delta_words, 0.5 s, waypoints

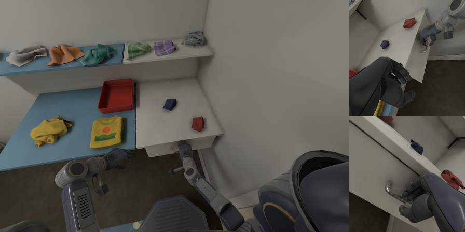R 37 818 347, -7 90 42, -16 -43 89, 18, tips 15 30 124, 21 63 125, 4 63 125, -13 64 122, -28 66 109. L -233 639 206, 6 100 7, -64 9 -76, 23, tips 15 -28 124, 21 -66 125, 4 -66 125, -12 -66 121, -28 -68 109. Base. Head -10 52. Camera 1490, 0 79 62, 100 1 0

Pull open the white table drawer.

R down 2 away 1 close 8t500504500i500496500m500496500r500495500l500495500 L right 0 open 1t500500500m500501500r500500500l500500499
